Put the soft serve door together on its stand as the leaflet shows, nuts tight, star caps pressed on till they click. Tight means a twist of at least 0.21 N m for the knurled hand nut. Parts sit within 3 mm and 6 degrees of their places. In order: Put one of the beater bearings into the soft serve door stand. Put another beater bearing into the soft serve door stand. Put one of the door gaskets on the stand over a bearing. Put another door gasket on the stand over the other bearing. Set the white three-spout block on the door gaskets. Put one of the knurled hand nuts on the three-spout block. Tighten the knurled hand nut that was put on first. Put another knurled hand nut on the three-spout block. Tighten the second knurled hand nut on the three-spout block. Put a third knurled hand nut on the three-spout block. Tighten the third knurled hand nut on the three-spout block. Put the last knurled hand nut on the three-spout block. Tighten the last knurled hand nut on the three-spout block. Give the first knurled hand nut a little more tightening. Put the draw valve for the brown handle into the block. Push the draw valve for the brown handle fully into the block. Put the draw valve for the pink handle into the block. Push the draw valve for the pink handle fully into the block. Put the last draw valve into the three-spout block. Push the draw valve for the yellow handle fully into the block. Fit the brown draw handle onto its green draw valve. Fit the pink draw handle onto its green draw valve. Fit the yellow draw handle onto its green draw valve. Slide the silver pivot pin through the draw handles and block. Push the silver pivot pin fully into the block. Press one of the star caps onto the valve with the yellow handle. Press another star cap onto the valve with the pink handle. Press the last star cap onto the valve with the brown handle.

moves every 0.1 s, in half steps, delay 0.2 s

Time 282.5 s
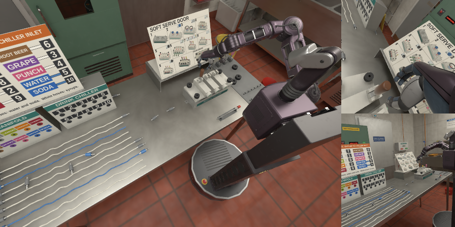C559 R557665430500600500411500546034t513516604i520563606m505563606r492534554l482533550e642608431

R554518596e556534522
R554518594
R556518594
R559518592
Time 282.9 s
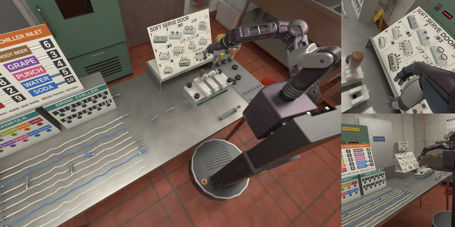C559 R568668450500600500411500546034t513516604i520563606m505563606r492533555l482533550e654614436

R563518591
R567518587
R571518583e541530505
R574520578e538530503
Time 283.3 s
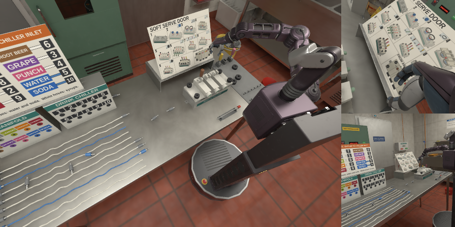C559 R581672469500600500411500546034t513516604i520563606m505563606r492533555l482533550e664622439

R576518574502502500500e536528501
R580518570e536528499
R584518568
R587518565
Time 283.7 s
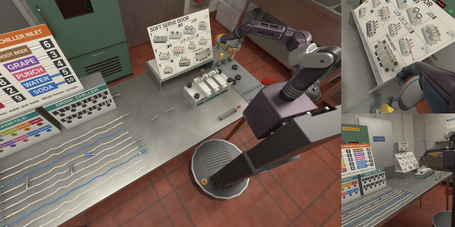C559 R596676485500600500411500546034t513516604i520563606m505563606r492533555l482533550e672628440

R589520563
R585518561
R581518558500502498500
R562522543
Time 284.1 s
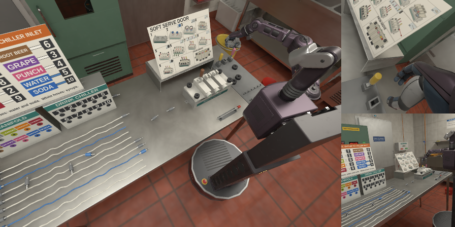C559 R614680498499600500411500546034t513516604i520563606m505563606r492533555l482533550e679635439

R536526525
R513524509
R502512500502500500500
hold
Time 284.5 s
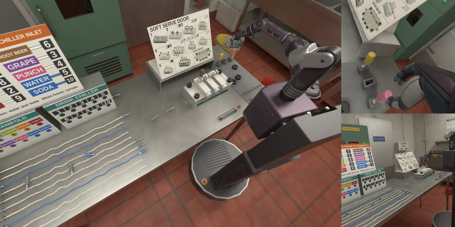C559 R625685506500600499412500547034t513516604i520563606m505563606r492533555l482533550e679640440

hold
hold
R500510498
R502522496e504502498
R504530496500502500500e506510500
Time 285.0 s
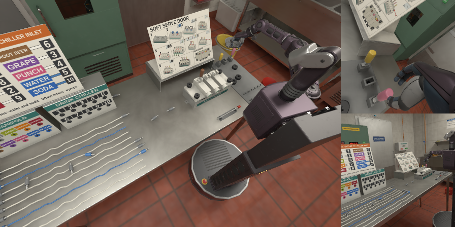C559 R625686506500600500412500547034t513516604i520563606m505563606r492533555l482533550e679641440

R502530496e504514500
R500530496
R498524496
R498512496
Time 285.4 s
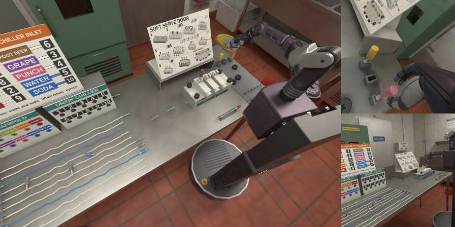C559 R626691506500600500412500548034t513516604i520563606m505563606r492533555l482533550e680643440

hold
hold
Rt500504501i500494500m500494500
hold
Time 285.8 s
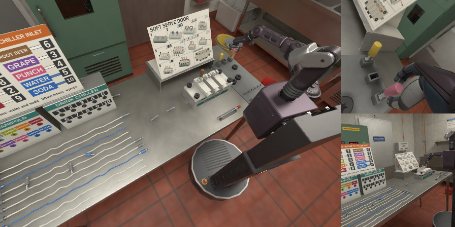C559 R626695506500600500412500548034t513516604i520563606m505563606r492533555l482533550e680645439

Rt500504500i500494500m500494500
Rt500506500i500494500m500494500
Rt499506500i500494500m500494500
Ri500494500m500494500
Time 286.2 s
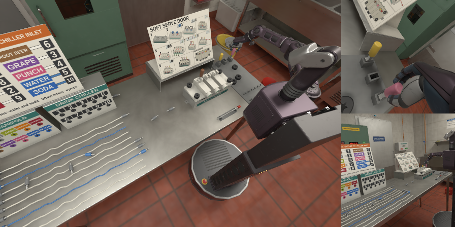C559 R626695506500600500412500548024t513520605i520556606m505557606r492533555l482533550e680645439

Ri500494500
Rt501506498i500497499m500497498
Rt501514496i499495498m500495497r500501498l500500499
Rt502520493i498493497m500492496r500500497l501500498
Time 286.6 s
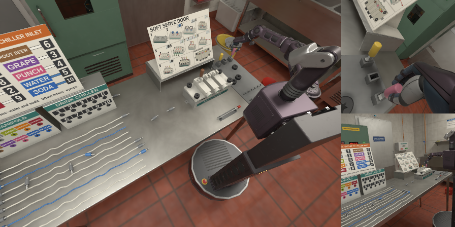C559 R626695506500600500412500548017t512522605i520551606m505552606r492533555l482533550e680645440

Rt502520493i498492497
Ri498491496m500490496r500500498l501500498
Rr500500498l500500498
Ri499490497r500500498
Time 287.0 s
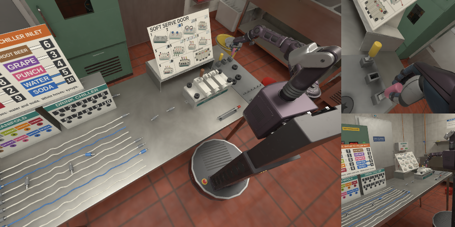C559 R626695506500600500412500548014t513525604i520552606m505553605r492533553l483533548e680645439

Rr500500498l500500498
hold
R500488498r500500498l500501498
R500470498
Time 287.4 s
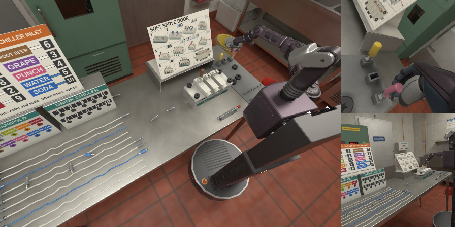C559 R626695506500600500412500548014t513525604i521551606m506553605r492534550l482533546e680645439

R498442498
R498416496r499501499l500501499
R491398493
R483394485e494442494
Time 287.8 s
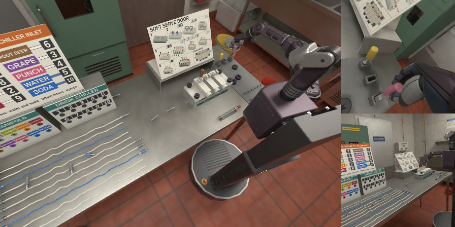C559 R626687506500600500412500548014t513525604i521551606m506553606r492533549l482534544e680642439

R461412469
R434440449r500501499l500500499
R415468437
R408482431
